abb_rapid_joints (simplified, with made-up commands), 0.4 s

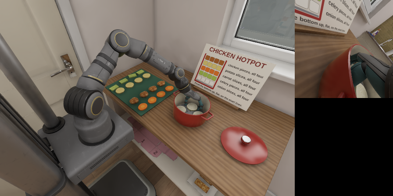R joints -26 58 -45 93 5 26 70, 539 -159 23, 0 0 -100, 31 -95 0, 61, tips 13 3 105, 18 76 106, 3 77 105. Torso joints 572. Base. Camera -33 -431 625, 49 56 -67, 72 -69 -4
MoveAbsJ [-25.9,58.5,-45.3,93.4,4.8,25.7,69.9], v10, fine, tool0;
g_MoveTo 60.9;
Set_thumb [12.8,2.7,104.7];
Set_index [18.0,75.9,105.7];
Set_middle [3.5,76.5,105.4];
Set_torso [571.9];
Set_base [0.0,0.0,0.0];

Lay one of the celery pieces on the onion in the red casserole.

MoveAbsJ [-28.5,50.3,-48.8,97.1,2.5,29.3,67.1], v100, fine, tool0;
g_MoveTo 63.3;
Set_thumb [12.8,1.3,104.7];
Set_index [17.9,76.5,105.7];
Set_middle [3.5,77.0,105.4];
